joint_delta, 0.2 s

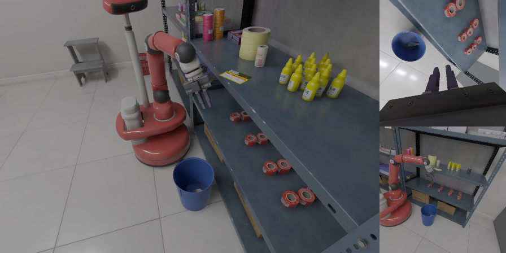R joints 98 10 25 79 6 66 43, 214 -515 726, 28 -38 -88, 81 -40 42, 16. Torso joints 69. Camera -3 -1126 1172, 17 73 -66, 97 -26 -4

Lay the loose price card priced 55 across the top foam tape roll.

R458486489437477534634500
